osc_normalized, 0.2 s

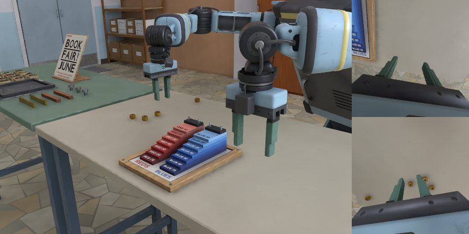R 581 -260 96, 0 -1 -100, 98 21 -1, 33. L 600 311 136, 0 -1 -100, -33 94 -1, 66. Base. Camera 994 852 434, -36 -87 -33, -92 40 -5

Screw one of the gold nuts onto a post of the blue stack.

[0.000, -0.244, -0.127, 0.005, -0.002, 0.376, 0.40, 0.000, 0.000, 0.000, 0.000, 0.000, 0.000, -0.20, 0.000, 0.000, 0.000]
